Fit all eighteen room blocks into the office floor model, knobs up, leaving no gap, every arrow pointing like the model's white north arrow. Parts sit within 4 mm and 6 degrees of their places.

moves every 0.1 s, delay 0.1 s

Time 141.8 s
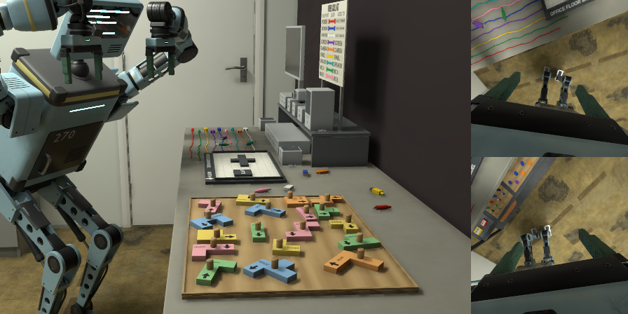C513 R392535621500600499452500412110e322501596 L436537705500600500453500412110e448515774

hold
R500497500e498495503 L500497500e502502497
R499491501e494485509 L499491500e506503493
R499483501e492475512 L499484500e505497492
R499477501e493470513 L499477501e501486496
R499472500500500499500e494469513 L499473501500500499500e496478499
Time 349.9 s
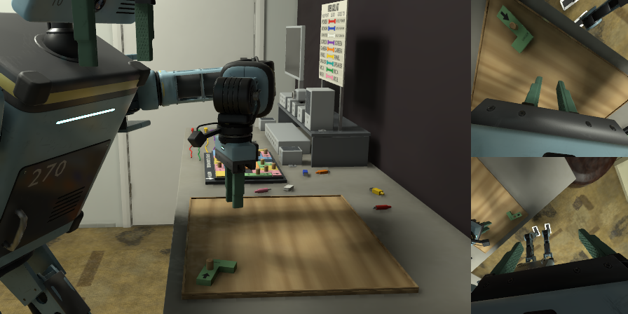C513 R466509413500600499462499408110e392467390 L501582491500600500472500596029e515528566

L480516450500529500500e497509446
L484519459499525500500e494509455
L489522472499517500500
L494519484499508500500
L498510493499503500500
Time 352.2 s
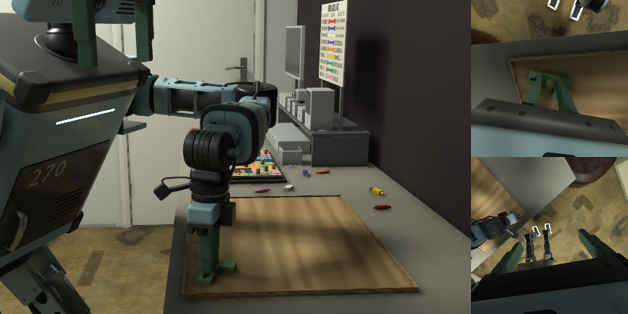C513 R466509413500600499462499408110e392467390 L491602464500600500523500597029e513539537

hold
hold
hold
hold
L500490500
L501479502
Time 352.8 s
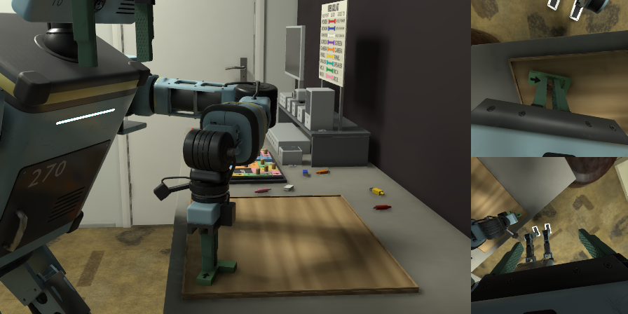C513 R466509413500600499462499408110e392467390 L491602464500600500523500597011e513539537

L504470510500498500500
L508467519501495500500e504479519
L511470529501487500500e505479530
L514476536500479500500
L515483541500471500500
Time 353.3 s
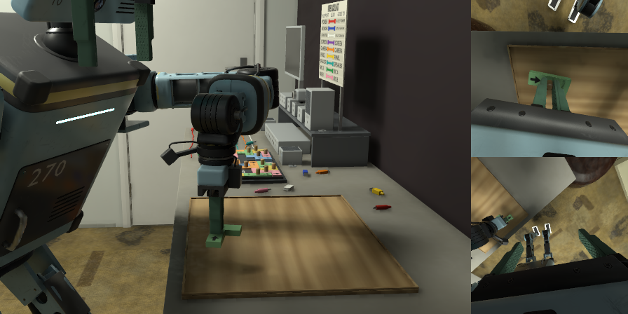C513 R466509413500600500462500408110e392467390 L494587473500600500510500600011e515530545

L517489543501466500500
L517495544501465501500
L517498544500465501500e495498549
L517500544500464500500e492498549
Re500498500 L517500544501464500500e489499546
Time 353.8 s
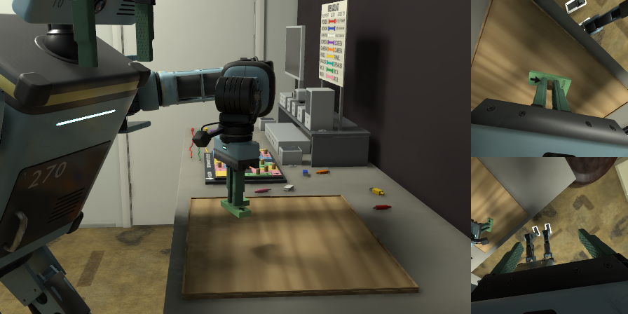C513 R466509413500600500462500408110e392468390 L503583497500600499449501586011e514528571

L517499544501465500500e486500545
L517500544501465500500e483500545
Re500501500 L516502544501465500500
L517500544500464500500
L516500545500464500500
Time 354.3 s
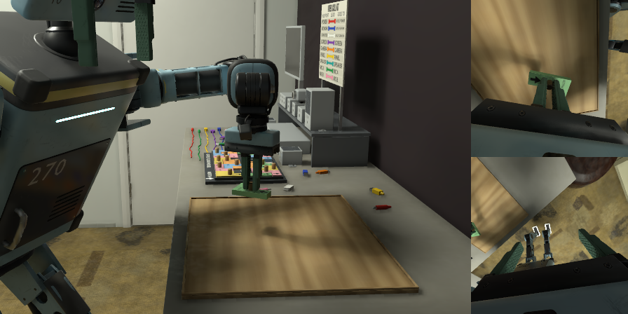C513 R466509413500600500462500408110e392467390 L511583521500600500406500535011e505528596

L516498545500464500500e474500538
L513500546501464500500e472500536
L510500546501465500500
L507500546501465500500
L505500547500465500500
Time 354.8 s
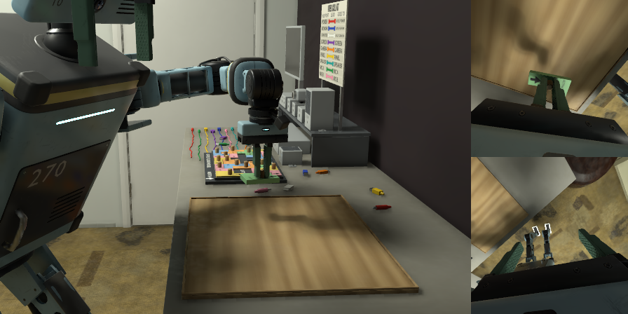C513 R466509413500600500462500408110e392467390 L518582546500600499405500469011e490531616

L504500548500465500500
L503500548501464500500
L503500547501464500500
L503500547500465500500
L503500547500465500500
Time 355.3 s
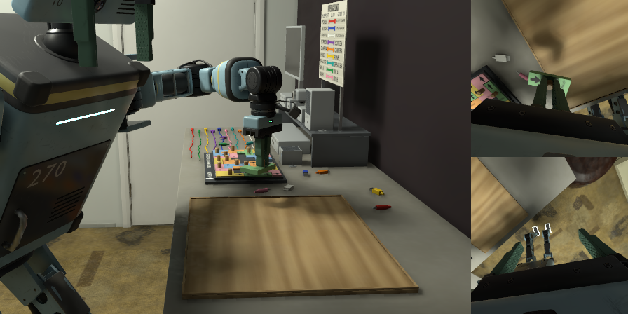C513 R466509413500600500462500408110e392467390 L519582572500600499445500416011e471534630

L503499548501464500500
L503500548501464500500e473505511
Re500501501 L503500547501465499500e474507509
L503500547500465499500e477505508
L503499547500465500500e480502506
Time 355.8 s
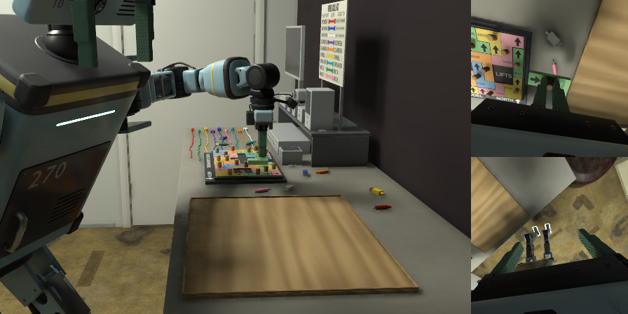C513 R466509413500600500462500408110e392468391 L520582598501600500509500400011e455536636

L502500548501464500500e483502505
L503500547501465500500e486502504
L503500547500465500500e489502503
L503500548500465500500e492502502
L503500548501465500500e495501502
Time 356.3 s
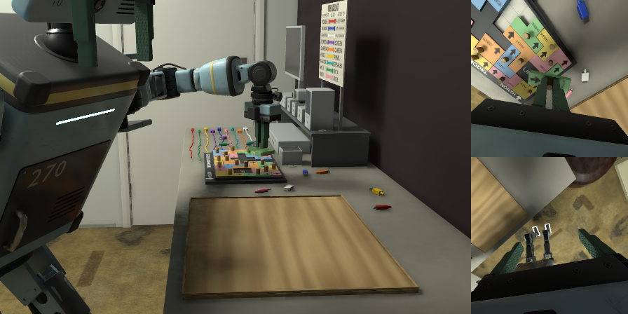C513 R466509413500600499462499408110e392467391 L521582624500600500570500428011e447537638

L503500547501465500500e498500501
L503502547501464499500
L503505546501465499500
L502511543501470500500
L502518538501476500500
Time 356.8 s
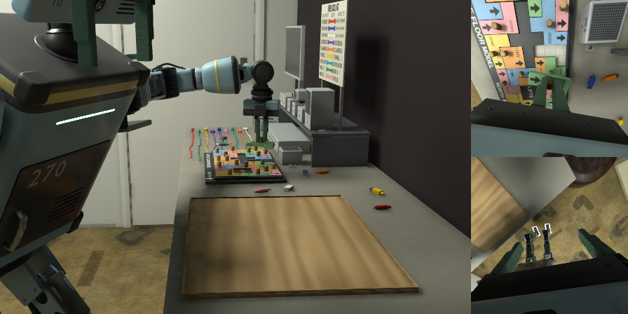C513 R466509413500600499462500408110e392467391 L522584650500600500599500486011e446537639

L502520526501485500500
Re501500500 L501519514500493500500e504504499
L501512505
hold
hold
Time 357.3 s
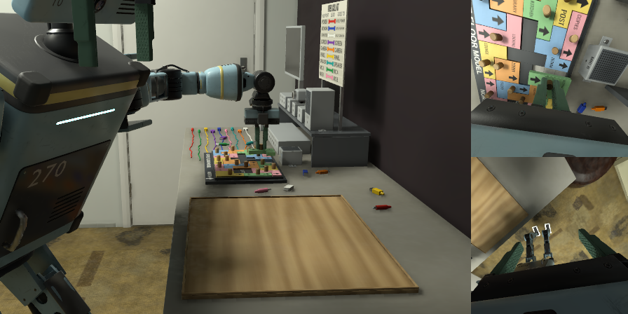C513 R466509413500600499462499408110e392467390 L522593660500600501600500506011e449538638

hold
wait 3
L499504501
L498509502500500499500
L499513502
L500513501
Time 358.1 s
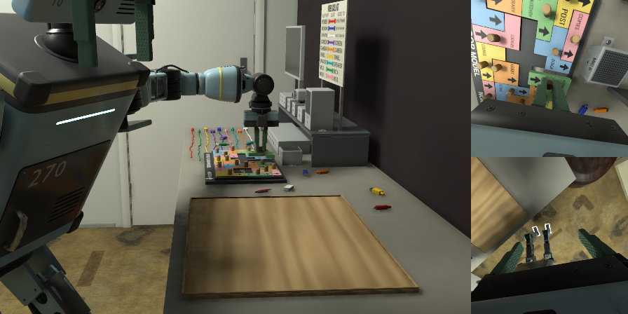C513 R466509413500600499462499408110e392467390 L522595660501600501600499506011e448538638

L501511500
L500508499
L500506499
L500506500
L500505501
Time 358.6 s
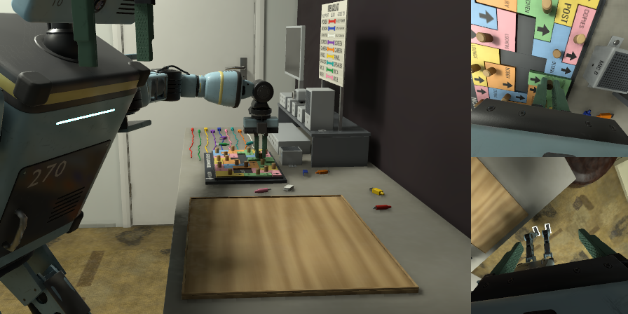C513 R466509413500600499462499408110e392467390 L522600660501600501600499506011e448538638

L500504501
hold
hold
L500501500500500500510
L500501500500500500506
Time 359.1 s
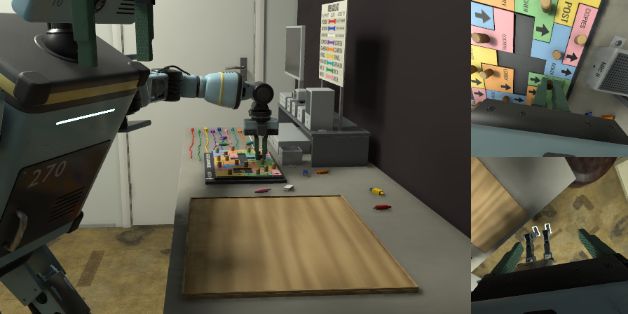C513 R466509413500600499462499408110e392467390 L522602660501600501600499506011e448538638

hold
hold
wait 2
L500490500
L500480500
L500468499
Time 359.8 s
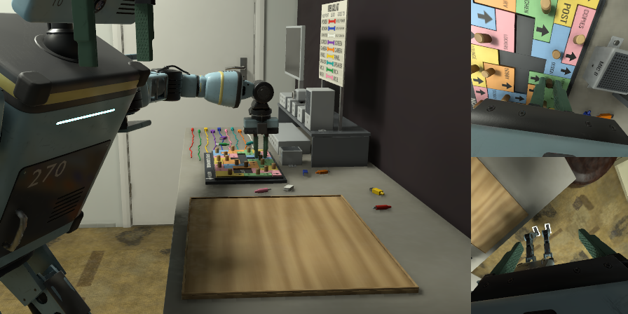C513 R466509413500600499462499408110e392467390 L522599660501600501600499506017e448538638

L500460497500500500540
L499455486500501500540e499499501
L499454474500503500540e499501500
L498455465500504500540e502501500
Re501500500 L498457461500503501540e503495499
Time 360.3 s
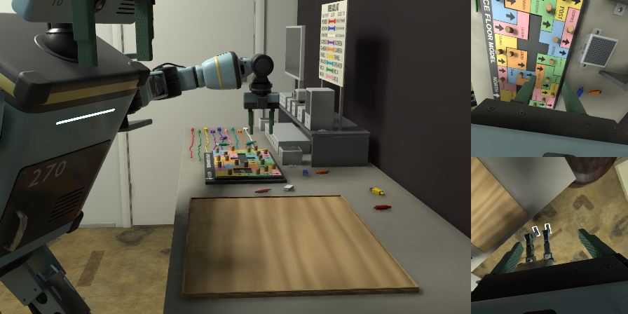C513 R466509413500600499462499408110e392467390 L522576653501600501600499503059e447537638

Re500501499 L498459459499503501540e504486499
L498459458499504501529e506481498
L497460459499504501500e509481497
L497461460499504500500e512482496
L498468466499503500500e511483496
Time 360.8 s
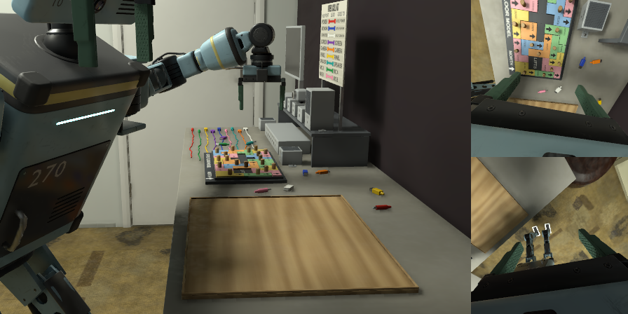C513 R466509413500600499462499408110e393468390 L520554631500600500600500497109e450530638

L499474473499503500500e509482496
L499479479499503500500e506481496
L499483482500503500500e503485497
L499488488500503500500e504488497
L500495495e500494499
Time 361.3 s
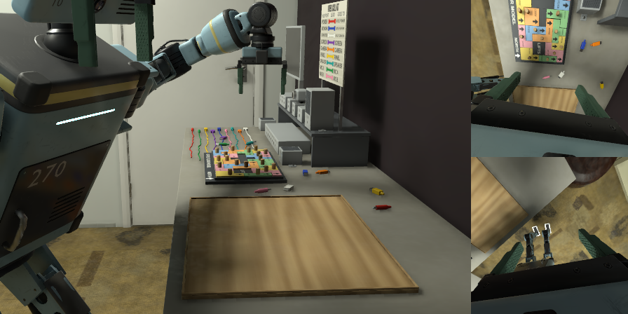C513 R466509413500600499462499408110e392467390 L520541618501600501600500491109e453521636

hold
hold
hold
hold
hold
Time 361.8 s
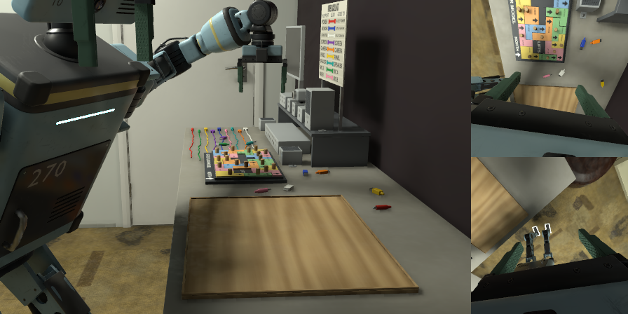C513 R466509413500600499462499408110e392467390 L520541617500600500599500490109e454520636

hold
hold
hold
hold
hold
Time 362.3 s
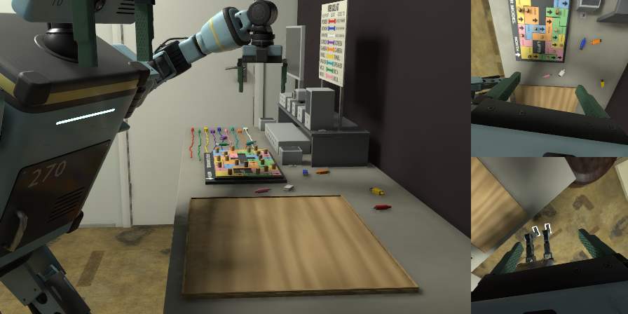C513 R466509413500600499462499408110e392467390 L520541617500600500599500490109e454520636

done
